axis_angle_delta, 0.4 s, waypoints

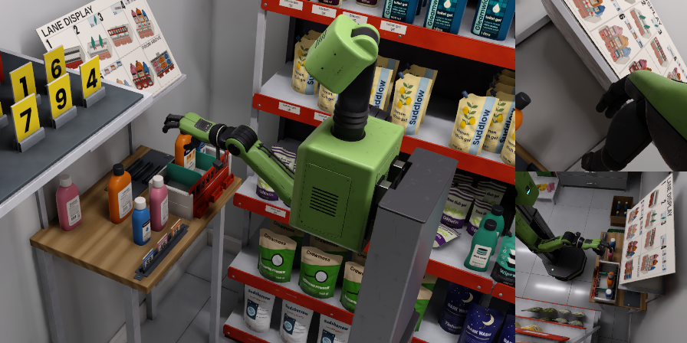R 609 -225 1135, 69 -22 -69, 72 20 66, 60, tips 15 9 124, 24 84 125, 6 84 125, -10 40 66. Base. Camera -275 1041 2125, 36 -73 -58, -87 -48 7

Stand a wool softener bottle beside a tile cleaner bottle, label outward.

position: 1.7 3.3 -3.0; rotation: 0.20 0.98 -0.06 25.9; gripper: 6.0; thumb: 0.0 0.0 0.0; index: 0.0 0.0 0.0; middle: 0.0 0.0 0.0; ring: 0.0 0.0 -0.1
base: 0.0 0.0 0.0
